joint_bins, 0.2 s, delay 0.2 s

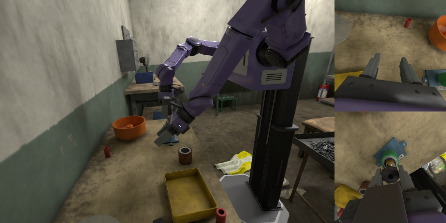R joints 104 -8 57 65 97 78 -116, 518 83 948, 0 0 -100, -41 -91 0, 42. L joints 139 40 -1 119 -12 30 133, 547 335 946, 72 -6 -69, -9 -100 0, 50. Torso joints 812. Camera 494 865 1246, 3 -94 -34, -100 -1 -7

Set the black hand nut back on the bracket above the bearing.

126 127 127 127 127 126 128 87 128 128 128 128 128 128 128 136 128
